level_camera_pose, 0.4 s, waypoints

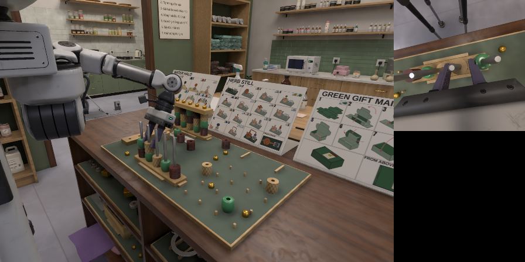R -164 329 734, -36 87 -34, -69 0 72, 39. Base. Camera 431, 0 36 93, 100 -1 0
R459582434464587466431500572039 B500500500

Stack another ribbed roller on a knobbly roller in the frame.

R473575443464587465430500572039
